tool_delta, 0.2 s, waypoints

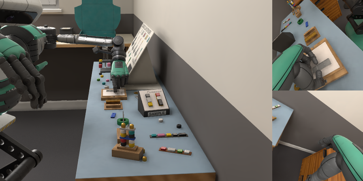R -231 194 588, 0 100 0, 98 0 -18, 96, tips 15 -12 123, 21 106 124, 4 106 125, -13 107 122, -28 104 102. L -90 438 1395, -3 100 1, -8 -1 100, 9, tips 18 -30 106, 18 -63 108, 6 -45 63, -10 -42 56, -22 -41 51. Base. Camera 1249, 0 30 96, 100 0 0

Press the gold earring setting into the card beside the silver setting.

R500500500 L500500498500500500502t500501500i499498500m500502508r500502504l500502505 B500500500
